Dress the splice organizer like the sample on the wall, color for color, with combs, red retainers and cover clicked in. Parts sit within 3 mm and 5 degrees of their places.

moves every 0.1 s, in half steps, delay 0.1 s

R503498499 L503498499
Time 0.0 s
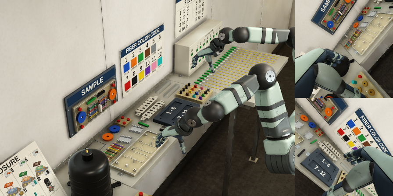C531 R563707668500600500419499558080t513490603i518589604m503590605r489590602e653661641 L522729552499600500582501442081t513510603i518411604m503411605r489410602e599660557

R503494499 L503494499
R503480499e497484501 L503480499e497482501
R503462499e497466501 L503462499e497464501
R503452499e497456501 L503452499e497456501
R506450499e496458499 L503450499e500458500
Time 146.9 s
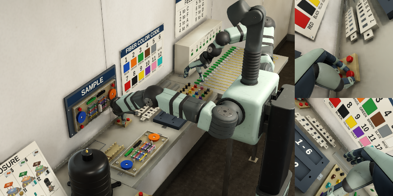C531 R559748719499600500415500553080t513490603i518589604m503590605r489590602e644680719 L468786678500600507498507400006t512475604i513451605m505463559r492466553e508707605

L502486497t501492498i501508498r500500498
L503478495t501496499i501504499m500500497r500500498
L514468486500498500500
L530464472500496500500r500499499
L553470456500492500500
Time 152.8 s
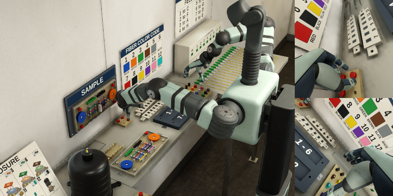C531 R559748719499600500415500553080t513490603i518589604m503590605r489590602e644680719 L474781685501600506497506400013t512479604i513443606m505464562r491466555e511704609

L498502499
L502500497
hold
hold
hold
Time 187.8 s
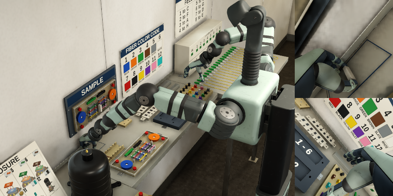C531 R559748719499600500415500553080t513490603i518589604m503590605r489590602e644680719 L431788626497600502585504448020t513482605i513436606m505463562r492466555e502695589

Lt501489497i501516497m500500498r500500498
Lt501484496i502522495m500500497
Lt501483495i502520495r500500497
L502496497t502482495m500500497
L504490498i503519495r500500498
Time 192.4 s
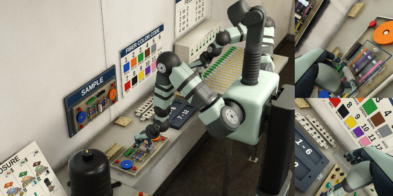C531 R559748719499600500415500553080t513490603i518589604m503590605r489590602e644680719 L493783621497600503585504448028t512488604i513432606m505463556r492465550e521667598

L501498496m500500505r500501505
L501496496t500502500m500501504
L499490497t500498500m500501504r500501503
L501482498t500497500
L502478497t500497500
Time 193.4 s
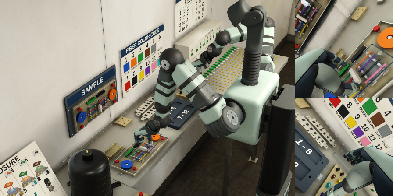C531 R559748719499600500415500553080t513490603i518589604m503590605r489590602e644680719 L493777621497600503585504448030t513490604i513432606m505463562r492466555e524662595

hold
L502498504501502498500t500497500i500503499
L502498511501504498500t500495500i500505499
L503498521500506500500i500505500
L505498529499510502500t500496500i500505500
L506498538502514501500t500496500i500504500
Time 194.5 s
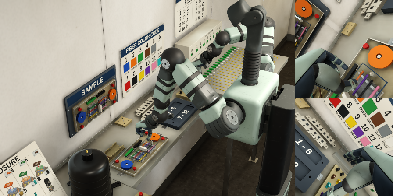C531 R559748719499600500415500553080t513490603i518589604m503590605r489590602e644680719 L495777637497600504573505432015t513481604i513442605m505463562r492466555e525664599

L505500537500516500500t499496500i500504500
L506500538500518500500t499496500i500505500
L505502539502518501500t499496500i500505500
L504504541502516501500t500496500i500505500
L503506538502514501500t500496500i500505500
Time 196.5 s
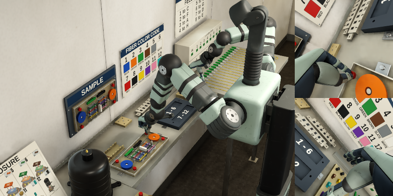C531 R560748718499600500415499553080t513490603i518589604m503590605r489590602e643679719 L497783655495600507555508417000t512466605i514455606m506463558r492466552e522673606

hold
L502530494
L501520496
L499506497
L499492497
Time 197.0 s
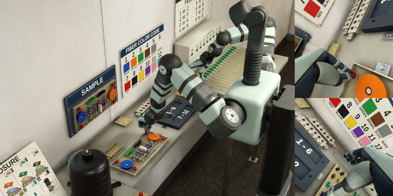C531 R560748719499600500415500553080t513490603i518589604m503590605r489590602e643680719 L497783655496600506555507417000t512467605i514456606m506463557r492465551e523673606

L501478498
L501468498m500500499
L503468495
L503480495
L501490498
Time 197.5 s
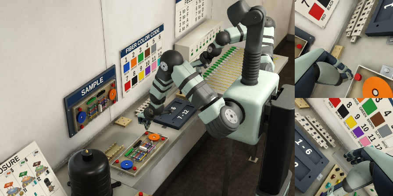C531 R560748719499600500415499553080t513490603i518589604m503590605r489590602e644680719 L497777655496600505555507417000t512466605i514457605m506463556r492465551e525668604

L498496499
hold
hold
L502498497m500500501
hold
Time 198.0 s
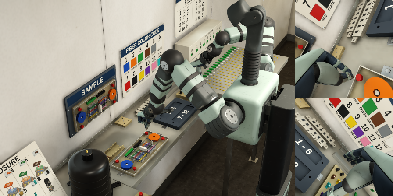C531 R559748719499600500415500553080t513490603i518589604m503590605r489590602e644680719 L497777655497600505555506417000t512466605i514457605m506463556r492465551e525667604

Lt501496498i501504499
L506498494
L518498488
L532500478
L548500467t500496499i500503499
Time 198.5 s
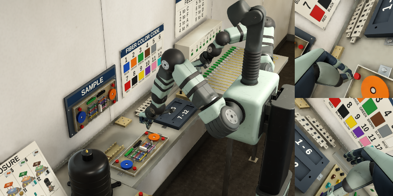C531 R559748719500600500415500553080t513490603i518589604m503590605r489590602e644680719 L500777653496600506555507417000t513466604i515458605m506463557r492465551e527666604

L560500460
L564502458
L558510464
L542516473
L525518483
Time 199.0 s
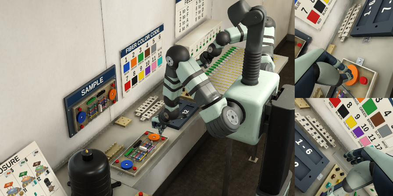C531 R560748719499600500415500553080t513490603i518589604m503590605r489590602e644680719 L515779644496600506555507417000t512466604i515457605m506463557r492465551e531664605

L510516492
L502514497
L499512497
L501510496
L502512497
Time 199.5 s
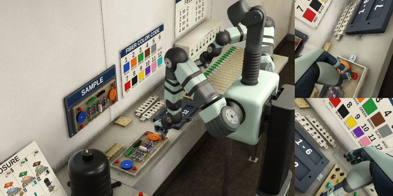C531 R559748719499600500415500553080t513490603i518589604m503590605r489590602e644680719 L516783643497600506555507417000t512466604i515457605m506463557r492465551e529667608

L502516497
L501522496t501496498i501504498
L501528496
L501532496t501496499m500500499
L501534496
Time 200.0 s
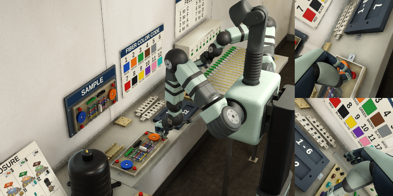C531 R560748718499600500415499553080t513490603i518589604m503590605r489590602e643679719 L517783643496600507555508417000t512465603i515456605m506463557r492465551e528669608

Li500506498
hold
hold
L498526496
L497514498
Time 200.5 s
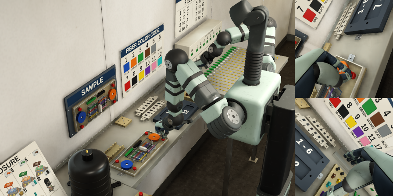C531 R560748719499600500415499553080t513490603i518589604m503590605r489590602e643680719 L517783643496600507555508417000t511465603i514455606m506463556r492465551e528669608

L497500498
L497486498
L498472499
L503468495t502495499
L505474496
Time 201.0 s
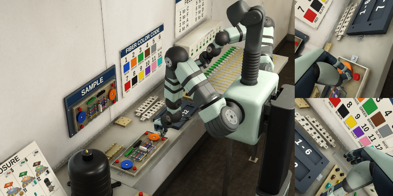C531 R559748719500600500415500553080t513490603i518589604m503590605r489590602e644680719 L516779643497600505555506417000t512465604i514457605m506463556r492465551e531664606

L502484497
L499492497
hold
Lt501496499
Lm500500501
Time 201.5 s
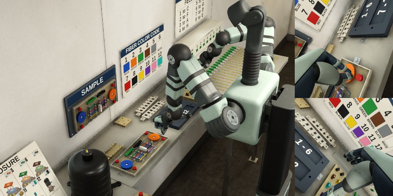C531 R559748719500600500415500553080t513490603i518589604m503590605r489590602e644680719 L516777643497600506555506417000t512465604i514457605m506463556r492465551e532662604

Li501504499
L497500493
L488500485
L476500475t501497498
L464500464
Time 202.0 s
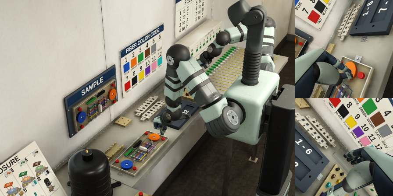C531 R560748719499600500415500553080t513490603i518589604m503590605r489590602e644680719 L513777640496600505555507417000t512465604i514457606m506463557r492465551e529662601

L451500451
L442500443
L442500440
L445500445t501496499
L456498454
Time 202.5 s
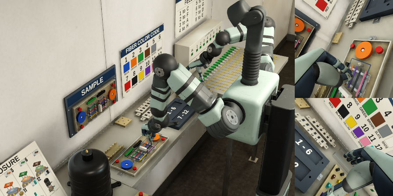C531 R559748719500600500415500553080t513490603i518589604m503590605r489590602e644680719 L498777626496600505555506417000t512466604i514457605m506463557r492465551e516664583

L467498466
L478502478
L491506489
L499508494
L501508498
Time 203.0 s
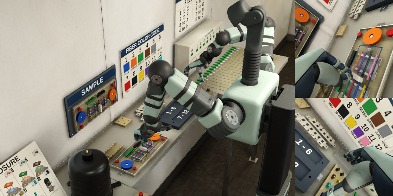C531 R559748719499600500415500553080t513490603i518589604m503590605r489590602e644680719 L493778621496600505555506417000t512466604i514457605m506463557r492465551e513665577

L501510498t501497499
L502514497i501503499
L502516497
L503522495t501496499i501504499
L501528496
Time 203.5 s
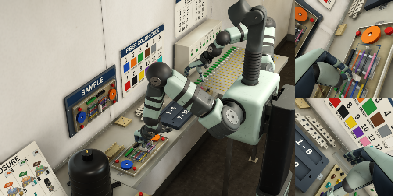C531 R560748719499600500415499553080t513490603i518589604m503590605r489590602e644680719 L493780621495600506555507417000t511465603i515456606m506463557r492465551e511668577

L501532496i500505498m500500499
L501534496
Lt502497500
hold
hold
L498526496
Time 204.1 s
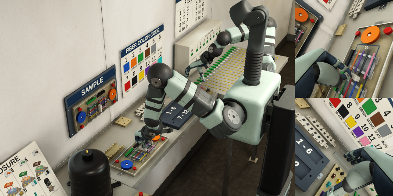C531 R560748719499600500415499553080t513490603i518589604m503590605r489590602e643680719 L494780621495600506555508417000t510464603i514456606m506463556r492465551e511668577

L497514498
L497500498
L498486499t502496499i500507498
L500472500
L504468498i501506498
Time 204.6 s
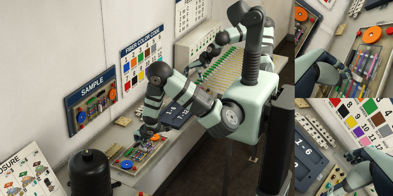C531 R559748719500600500415500553080t513490603i518589604m503590605r489590602e644680719 L492777621496600505555506417000t511465604i514457606m506463556r492465551e514665577

L505474496
L502484497t502495499
L499492497t502495499i500503499m500500501
L498498499t502495500i500501500m500500502r500501501
Lt502496499m500500503r500501503
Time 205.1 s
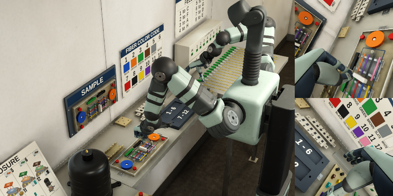C531 R559748719500600500415500553080t513490603i518589604m503590605r489590602e644680719 L493773621496600505555506417000t511467605i514458605m506463557r492465551e516661576

Lt502494499i500502499m500500503
hold
Lt501495498i501505498
Lt501494498m500500499r500500499
L498500492
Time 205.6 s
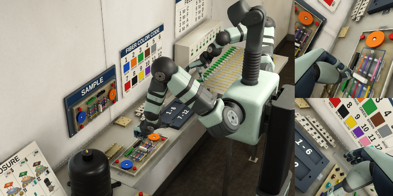C531 R559748719499600500415500553080t513490603i518589604m503590605r489590602e644680719 L493773621496600505555506417000t511465605i514456605m506463560r492466553e516661576

L496502481501498498500m500500498r500500498
L493504464501496498500t502495498
L486506445500494500500
L480506429502490501500t502496498m500500499
L477508415502486501500i501505498r500499499
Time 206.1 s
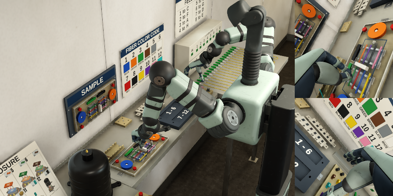C531 R559748719499600500415500553080t513490603i518589604m503590605r489590602e644680719 L489775610496600505559507420000t511464604i515456605m506463558r492466551e514663566

L478512414500484500500
L480514422500486500500t501496499i501504499
L483516438500490500500
L488520456499492502500
L494520472
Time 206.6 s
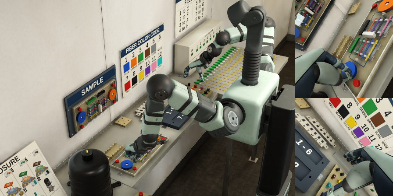C531 R559748719499600500415500553080t513490603i518589604m503590605r489590602e644680719 L484779591495600505568507427000t511465604i515456606m506463557r492465551e512667551

L499516487
L501512498
L502510501
L503510499
L504512498t501497498
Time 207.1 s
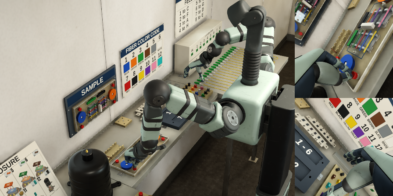C531 R559748719500600500415500553080t513490603i518589604m503590605r489590602e644680719 L484783590495600505569507427000t511465604i515456606m506463557r492465551e509671550

L502514497
L503520495t501497498
L503526495t501496499i500506497
L503530492
L501532491498500496500i501508497m500500499
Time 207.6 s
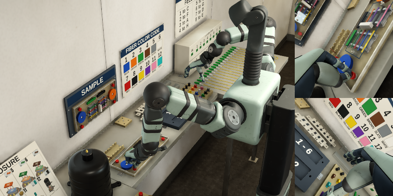C531 R560748719499600500415499553080t513490603i518589604m503590605r489590602e643680719 L484784590494600506568508428000t511463602i515455606m506463557r492465551e508673550

L500532493i501509497
Lt502497500
hold
L500524493t502496500
L499512494
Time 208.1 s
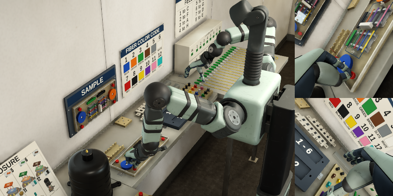C531 R560748719499600500415499553080t513490603i518589604m503590605r489590602e643680719 L484784590495600506569508428000t511462603i515454606m506463556r492465551e508672550

L498498496
L497484498i500510497
L499472497t502495499i500508497
L505466496
L507474497t502494499i501506498
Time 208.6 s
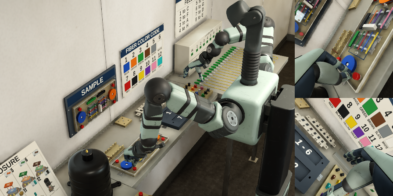C531 R559748719500600500415500553080t513490603i518589604m503590605r489590602e644680719 L483779590496600505569506427000t510465605i514458605m506463556r492465551e512667551

L503484499t502498500i500499500m500500502r500501501
Li500499500m500500504r500501503
Lm500500504
L501500498m500500504r500500503
Lr500500502
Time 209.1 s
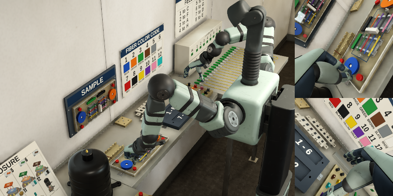C531 R559748719500600500415500553080t513490603i518589604m503590605r489590602e644680719 L483777590496600504569506427000t511466605i514458605m506463560r492466553e513665551

hold
Lr500500501
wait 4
Li500499500
Lt502498499
hold
hold
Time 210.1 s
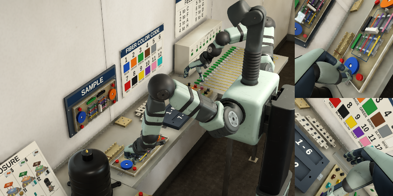C531 R559748719500600500415500553080t513490603i518589604m503590605r489590602e644680719 L484777590496600505569506427000t511467605i515458605m506463562r492466555e514665551

L491498506t501497499
L477498513i500500499
L460500524
L448500535
L441502538
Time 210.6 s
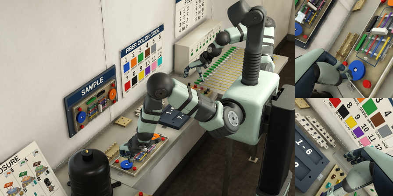C531 R559748719499600500415500553080t513490603i518589604m503590605r489590602e644680719 L475777595496600505569506427000t511467605i515458605m506463562r492466555e512666557

L440504537i500499500
L452510528
L468516520
L486516507
L497514501
